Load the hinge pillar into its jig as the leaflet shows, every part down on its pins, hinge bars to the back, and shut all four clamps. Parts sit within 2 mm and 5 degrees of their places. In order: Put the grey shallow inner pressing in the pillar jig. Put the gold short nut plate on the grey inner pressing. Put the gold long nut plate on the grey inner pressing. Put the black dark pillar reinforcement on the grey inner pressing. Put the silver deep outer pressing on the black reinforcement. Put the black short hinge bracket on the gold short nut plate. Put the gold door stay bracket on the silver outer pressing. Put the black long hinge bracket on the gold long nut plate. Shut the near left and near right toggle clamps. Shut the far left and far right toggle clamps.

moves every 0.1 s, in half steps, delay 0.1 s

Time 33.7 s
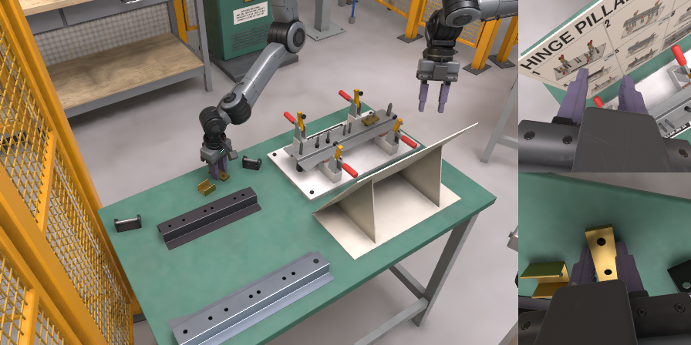C544 R461747504500600500562500578027e517655561 L611674487495592461402504521038e685600501

R546434508500482500500
R579428511502466500500
R604436515502456500500
R614444517500454500500
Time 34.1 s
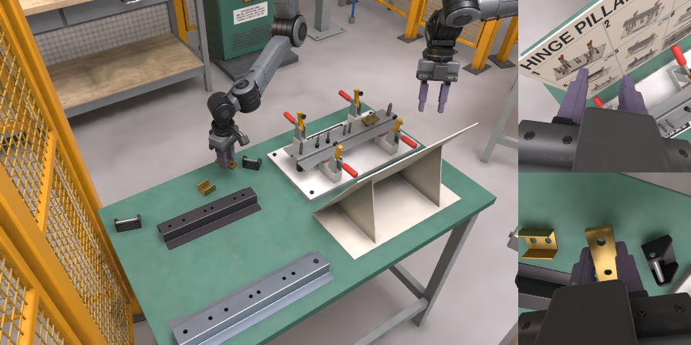C544 R471733505499600500550501586027e519655574 L611674487495592461402504521038e685599501

R618448516500452498500
R618448516502450498500
R616448517502450498500
R617448519500452498500e407490526
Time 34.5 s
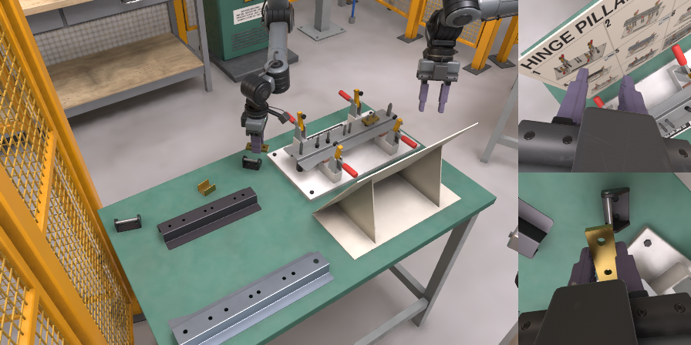C544 R497721509499600499516501599027e510654593 L611674487495592461402504521038e685599501

R619446518500452498500e406492498
R616448517502450500500e415494468
R616450515502450500500e438498448
R614458517502452498500e470504440
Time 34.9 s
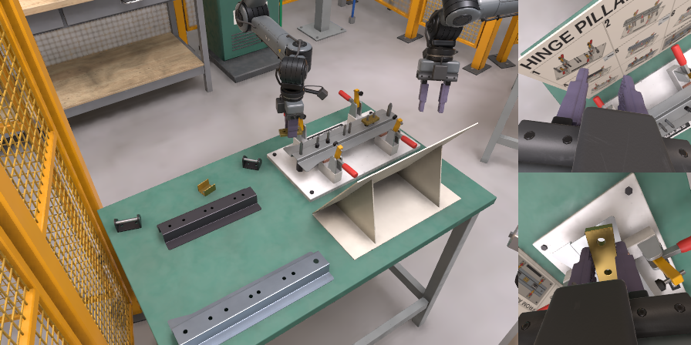C544 R522710513499600500479500598027e488652592 L610674487495592461402504521038e685599501

R598500516500460498500
R577542509500468498500
R545548504500482498500
R516534501500494500500
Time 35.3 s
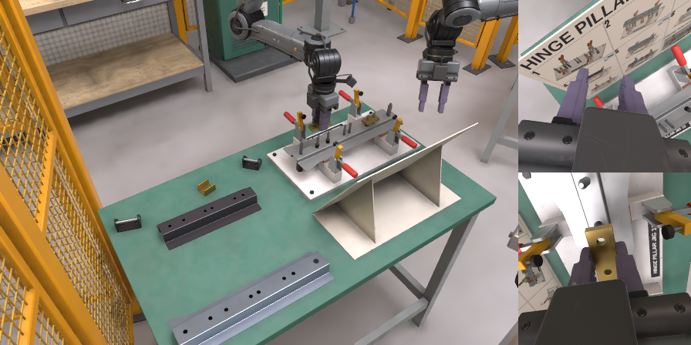C544 R544709516500600500450500587027e488653584 L610674487495592461402504521038e685599501

R498516498
hold
hold
R500502498
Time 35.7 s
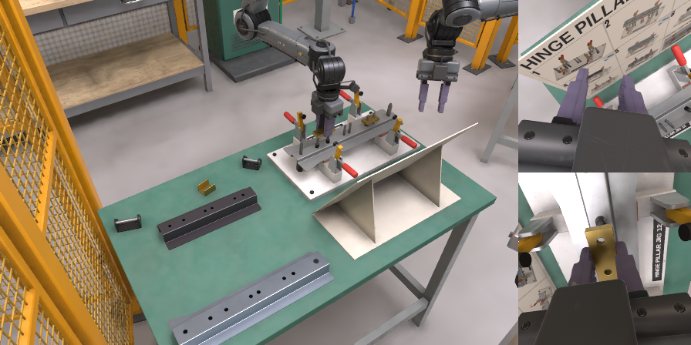C544 R546714516500600500448500585027e491654585 L610674487495592461402504521038e685599501

R499506496
R500510498
R500516500500498500500
R500520500
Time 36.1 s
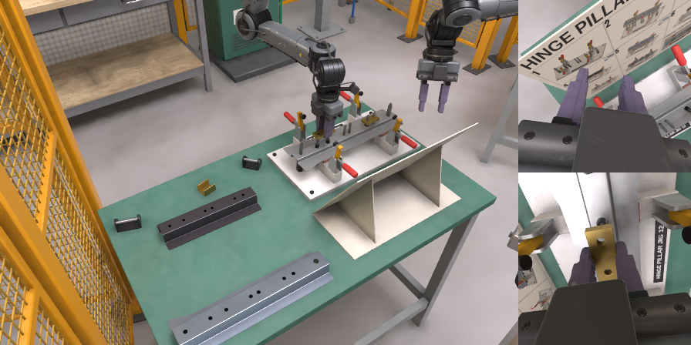C544 R546715516500600500448500585027e492654585 L611674487495592461402504521038e685599501

R500524498498500500500
R500526498
R500524500
R500518500
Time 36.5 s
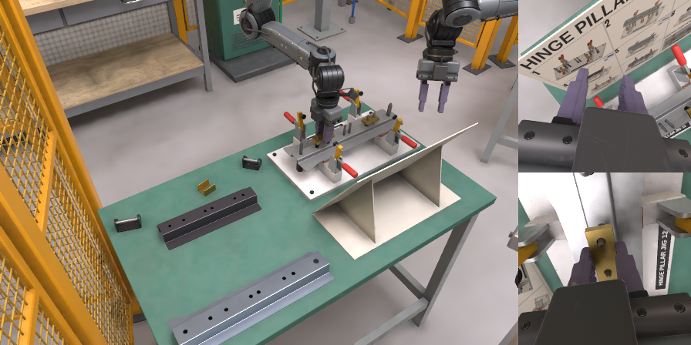C544 R545721516500600500447500585027e495654587 L610674487495592461402504521038e685599501

R500510500
hold
hold
R500502500500500500514
hold
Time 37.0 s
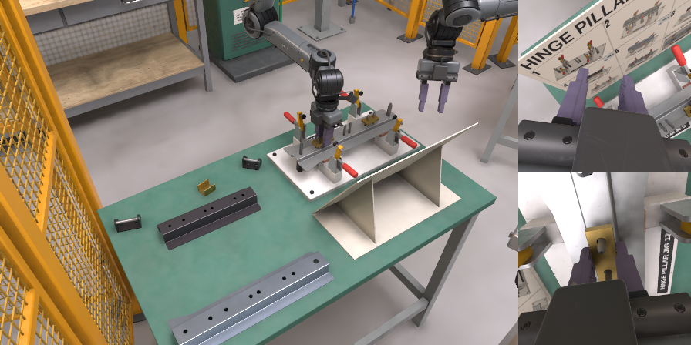C544 R546723516500600500447500585027e497654588 L610674487495592461402504521038e685599501

hold
hold
hold
hold
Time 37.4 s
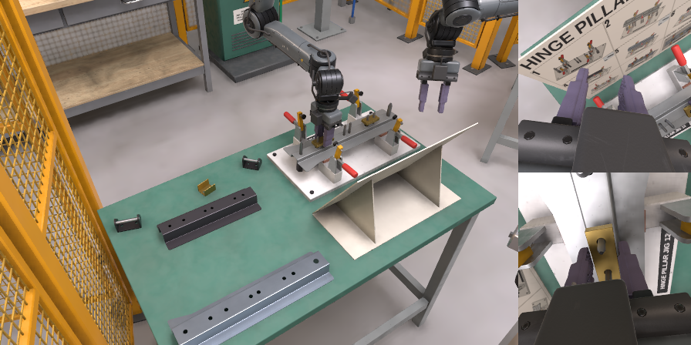C544 R546723516500600500447500585040e497654589 L610674487495592461402504521038e685599501

R500498498
R500488498
R500474500
R500454500
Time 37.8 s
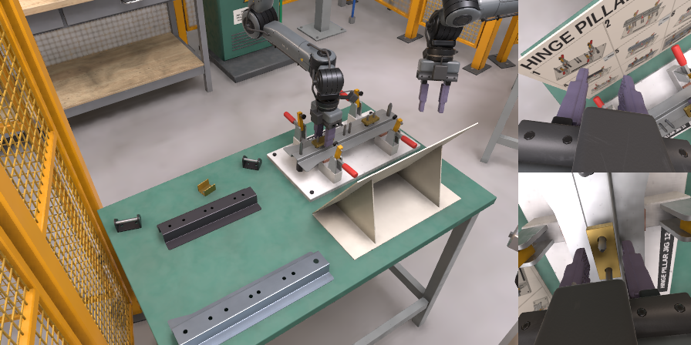C544 R546722516500600500447500585041e497654588 L611674487495592461402504521038e685599501

R500440500
R500448500
R500468500
R500484502
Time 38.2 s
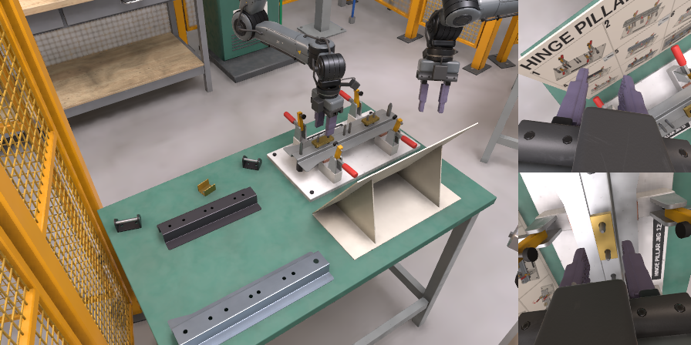C544 R545711516500600499447501585041e489654583 L610674487495592461402504521038e685599501

hold
R500500500
hold
hold
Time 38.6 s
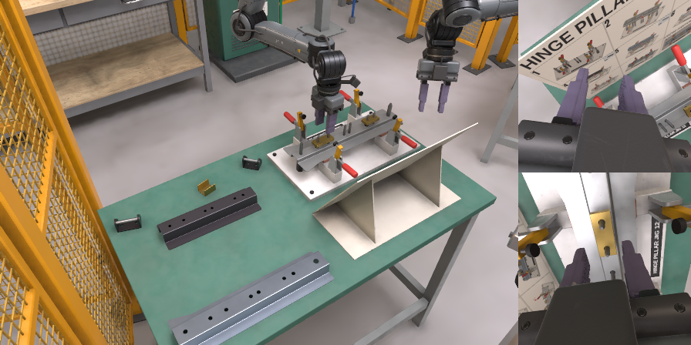C544 R546709516500600500447500585041e488654582 L610674487495592461402504521038e685599501

hold
R480504487
R456510471
R429516453
R411518440500502500507
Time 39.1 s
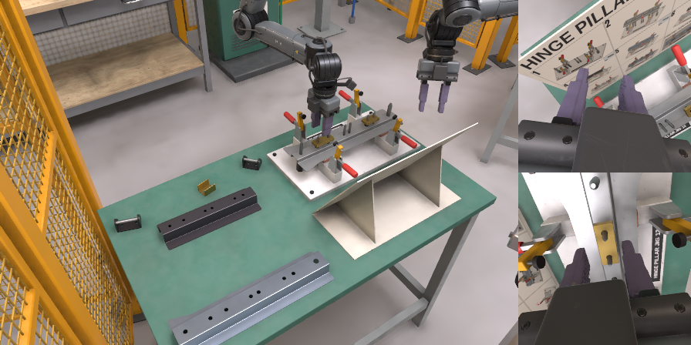C544 R542710514500600500447500585041e490654584 L611674487495592461402504521038e685599501

R400520436
R396522435500502502513
R395522433
R395520429498500500505
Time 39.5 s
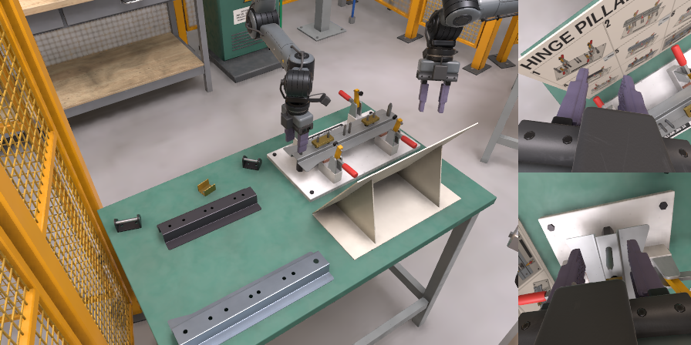C544 R520715500500600501448500586054e500655585 L611674487495592461402504521038e685599501

R397520430498502500500
R397520430500502502506
R395520429
R395520431
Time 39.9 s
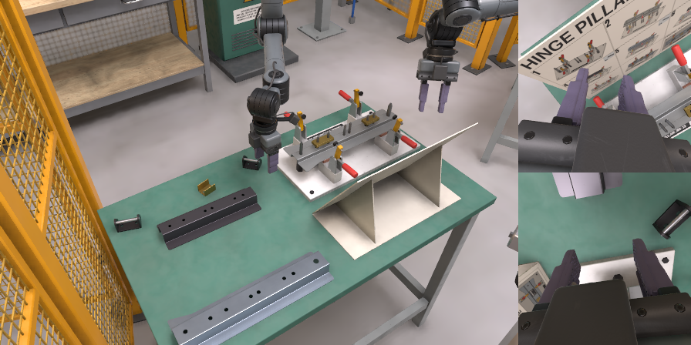C544 R497720485500600501449500586065e506656572 L611674487495592461402504521038e685599501

R397520432498502500500
R397518430
R395518431
R402520436498502502500
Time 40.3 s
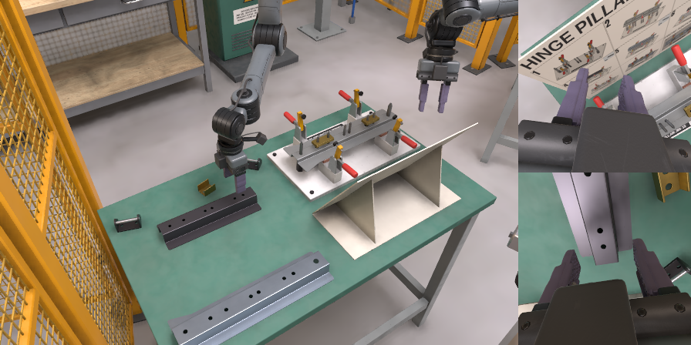C544 R474725470501600500450500587065e503654553 L611674487495592461402504521038e685599501

R429524453
R459526473
R482518489
R493506497
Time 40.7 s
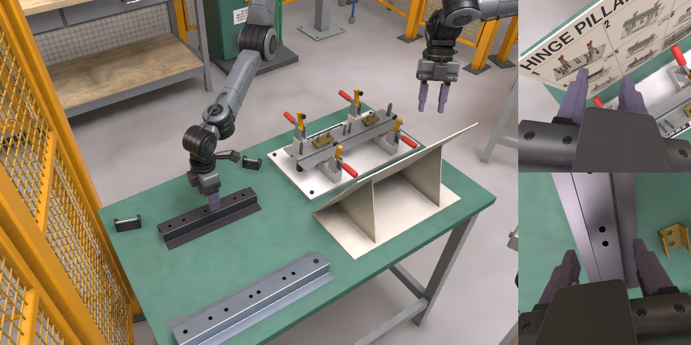C544 R458730459500600500451500587065e495647537 L610674487495592461402504521038e685599501

hold
hold
R502512500
R502528500
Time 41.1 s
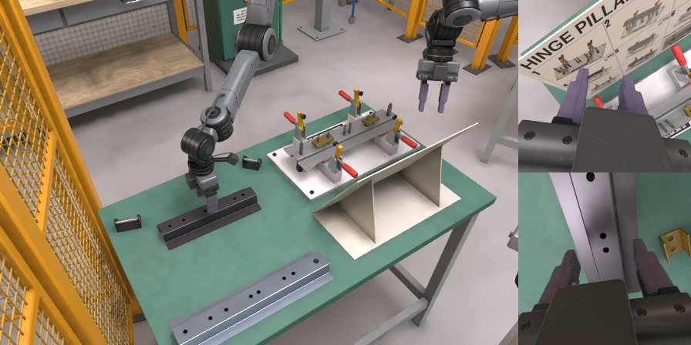C544 R457731459500600500451500587065e494647536 L610674487495592461402504521038e685599501

R502542500
R500550500
R500540500
R500526500500500500464
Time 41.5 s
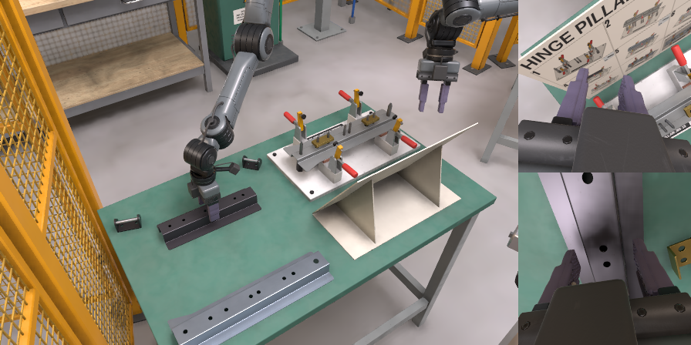C544 R457741459500600500451500587065e493644532 L611674487495592461402504521038e685599501

R498514500
hold
hold
hold
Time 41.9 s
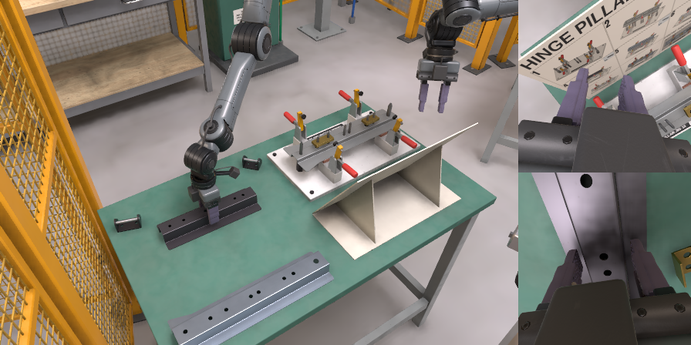C544 R457743459500600500451500587053e491643529 L610674487495592461402504521038e685599501

hold
hold
hold
R502476500
R502448502
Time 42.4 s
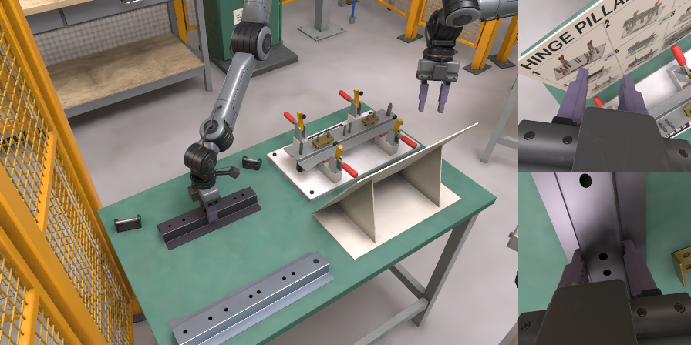C544 R457743459500600500451500587044e491643529 L610674487495592461402504521038e685599501

R504410499
R511378502
R529374515
R550388530
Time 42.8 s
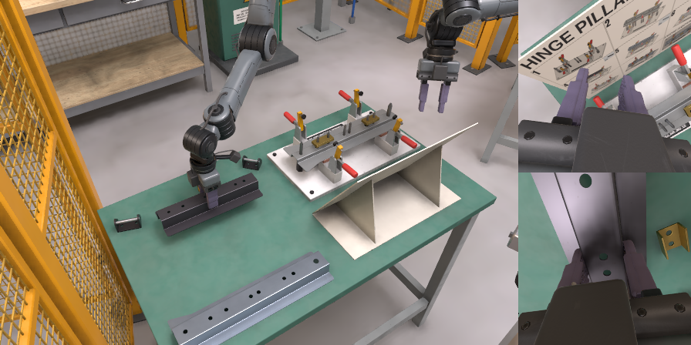C544 R459726460500600500451500587044e496649539 L611674487495592461402504521038e685599501

R570410543
R586428552
R598450560500498500500
R602466564
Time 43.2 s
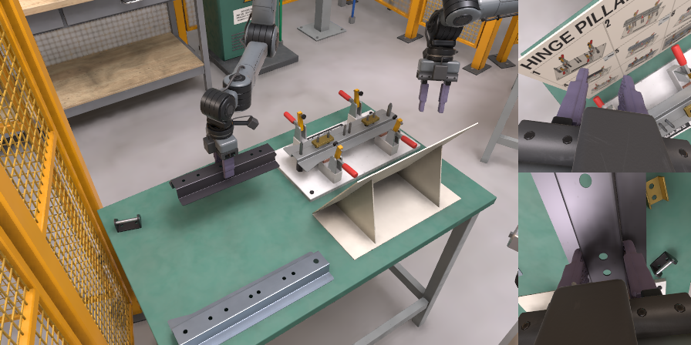C544 R473706470499600500451500587044e498654556 L611674487495592461402504521038e685599501

R604476565
R604478565502498498500
R606478565
R606478565500498500500
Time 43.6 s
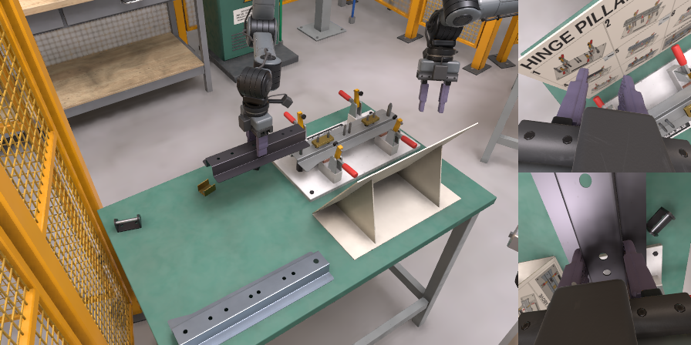C544 R496701484500600500450500587044e498656573 L611674487495592461402504521038e685599501

R605478567e478494548
R605478567e478494536
R607478567500498498500e470492517
R606478565e468494501
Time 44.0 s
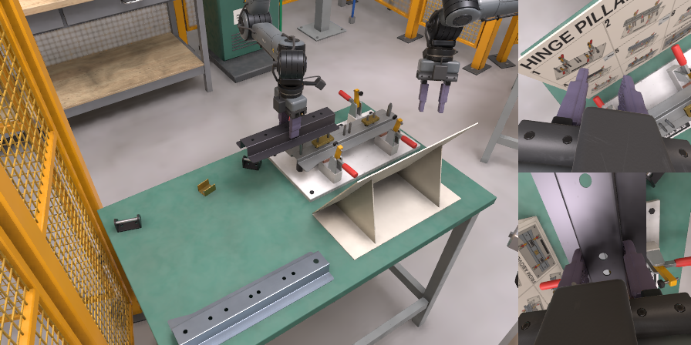C544 R517697497499600500450499586044e492654583 L611674487495592461402504521038e685599501

R605478567e474496488
R607480567502496498500e484498476
R607490567e497500472
R604508565
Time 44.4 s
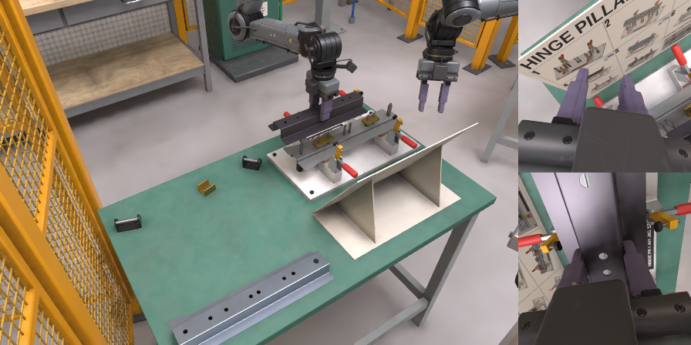C544 R543694514500600500449499586044e486653581 L610674487495592461402504521038e685599501

R593540557
R577568548
R552586532
R527590518
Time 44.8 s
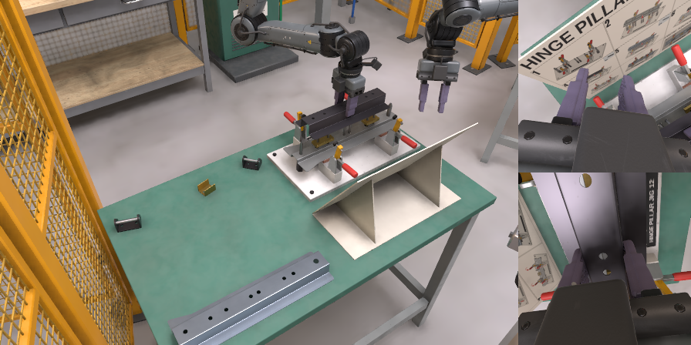C544 R563703527500600501448499586044e489654577 L611674487495592461402504521038e685599501

R511564506
R504532501
R502510498
hold
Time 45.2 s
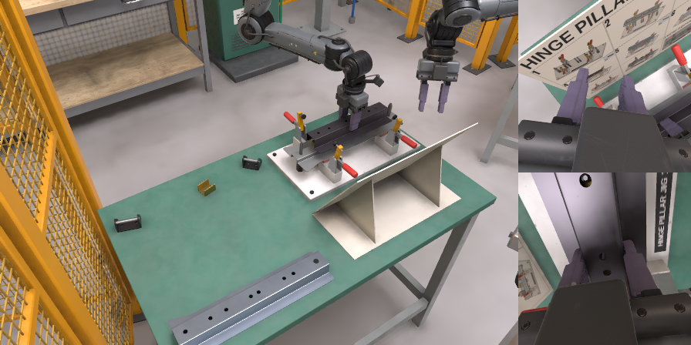C544 R567717529500600501448499585044e494655581 L611674487495592461402504521038e685599501

hold
hold
R500498498498498500500
R500500498
R500504498
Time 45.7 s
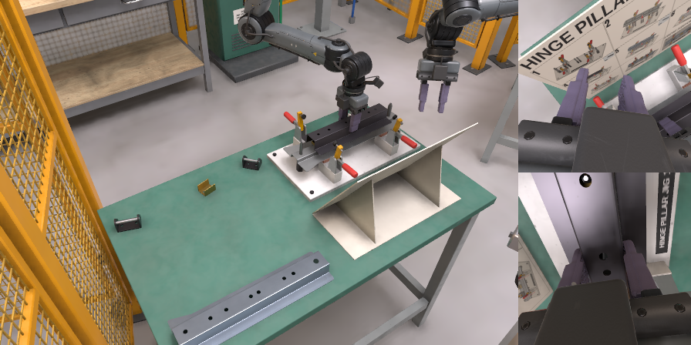C544 R567719529500600500447500585044e494655580 L611674487495592461402504521038e685599501

R502510498
R502514500
R500516500
R500516500
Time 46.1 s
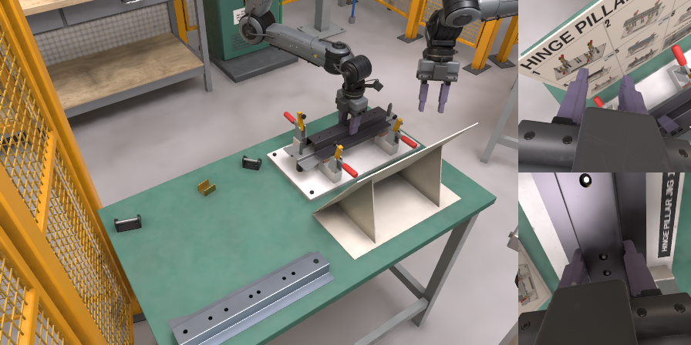C544 R567722529500600500447500585044e495655581 L611674487495592461402504521038e685599501

R502514500
R500508498
R500502498
R500500498
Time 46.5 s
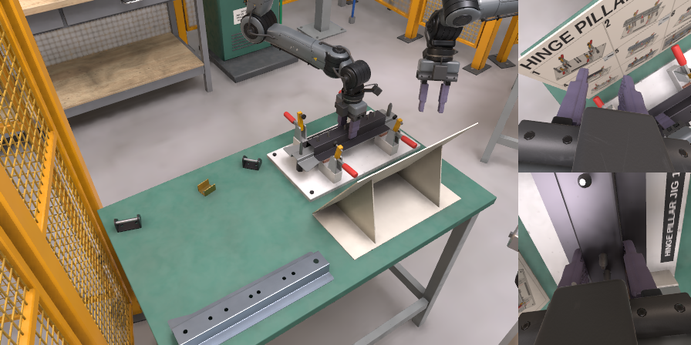C544 R567725529500600500447500585044e496655582 L610674487495592461402504521038e685599501

hold
hold
R500496500
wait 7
R500500500500500500514
hold
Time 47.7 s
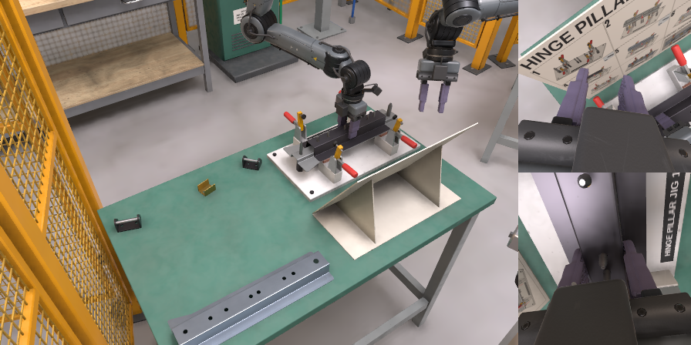C544 R567725529500600500447500585044e496655582 L610674487495592461402504521038e685599501

hold
hold
hold
hold
R500496500
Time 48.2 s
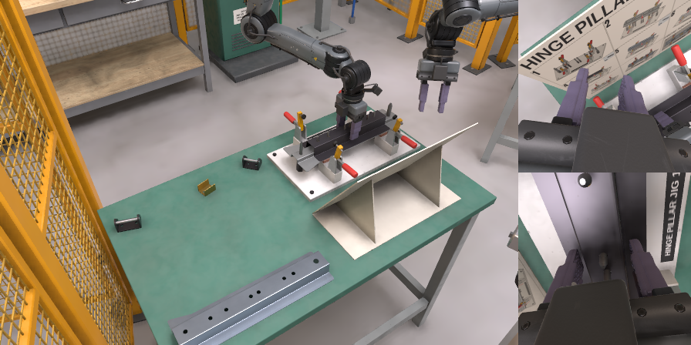C544 R567725529500600500447500585058e496655582 L611674487495592461402504521038e685599501

R500480498
R500458498
R500426498
R500406500500500502500
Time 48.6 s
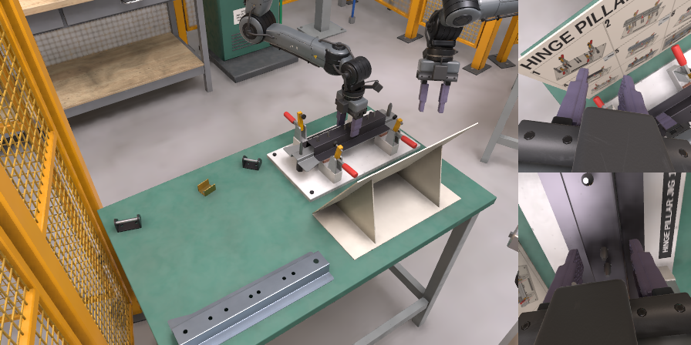C544 R567720529500600500447500585058e494655581 L611674487495592461402504521038e685599501

R498420500
R500446500
R500474500
hold
